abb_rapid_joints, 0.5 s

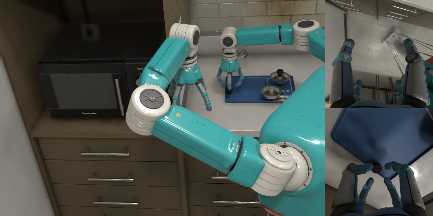R joints 73 54 -71 64 90 -83 -96, 571 -364 53, -1 0 -100, -50 86 0, 39, tips 0 -26 123, 26 0 123, 0 26 123, -26 0 123. L joints 108 48 -70 98 -65 98 -14, 405 108 304, 0 0 -100, 0 -100 0, 126, tips 0 73 123, 73 0 123, 0 -73 123, -73 0 123. Torso joints 494. Base. Camera -323 985 1073, 57 -59 -57, -76 -64 -9
T_ROB_R: MoveAbsJ [72.6,53.8,-71.5,64.2,89.6,-83.4,-95.9], vmax, fine, tool0;
T_ROB_R: g_MoveTo 38.7;
T_ROB_R: Set_thumb [0.0,-26.0,123.2];
T_ROB_R: Set_index [26.1,0.0,123.2];
T_ROB_R: Set_middle [0.0,26.1,123.2];
T_ROB_R: Set_ring [-25.8,0.0,123.0];
T_ROB_L: MoveAbsJ [107.7,48.0,-70.4,98.2,-65.2,98.3,-14.0], vmax, fine, tool0;
T_ROB_L: g_MoveTo 126.1;
T_ROB_L: Set_thumb [0.0,72.7,123.1];
T_ROB_L: Set_index [72.8,0.0,123.1];
T_ROB_L: Set_middle [0.0,-72.8,123.1];
T_ROB_L: Set_ring [-72.8,0.0,123.1];
Set_torso [494.2];
Set_base [0.0,0.0,0.0];

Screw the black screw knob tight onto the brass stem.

T_ROB_R: MoveAbsJ [72.0,52.9,-71.6,62.7,88.9,-82.5,-96.6], vmax, fine, tool0;
T_ROB_R: g_MoveTo 38.5;
T_ROB_R: Set_thumb [0.0,-26.1,123.2];
T_ROB_R: Set_index [26.2,0.0,123.1];
T_ROB_R: Set_middle [0.0,26.0,123.2];
T_ROB_R: Set_ring [-25.4,0.0,123.0];
